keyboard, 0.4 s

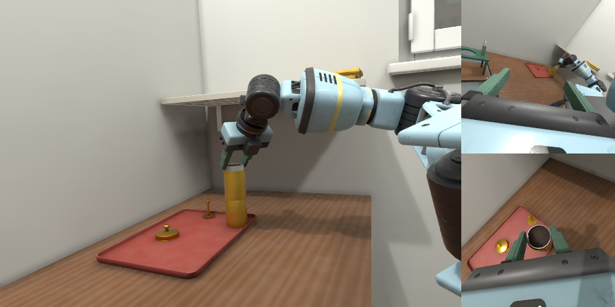R 3 105 758, -32 71 62, 89 1 45, 47. L 31 -19 -14, -43 7 90, 85 -31 43, 110. Base. Camera 270, -1 11 99, 100 6 0

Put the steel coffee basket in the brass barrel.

R> f1 z11
